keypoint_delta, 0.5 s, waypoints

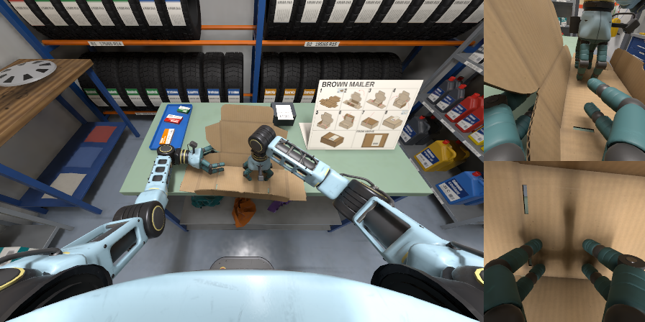R 65 593 345, 1 100 0, -100 1 -1, 49, tips 19 -35 131, 19 30 130, -19 32 130, -19 -35 131. L -87 561 399, 98 18 2, 3 -5 -100, 57, tips 19 36 131, 19 -37 130, -19 -36 131, -19 36 131. Base. Head 0 55. Camera 1489, 0 82 57, 100 0 0

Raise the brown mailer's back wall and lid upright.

R501511499503501500494500500t500500501i500504501m500503501r500500500 L499509502498502500502494491t500495500i500499500m500505500r500495500 B500500500
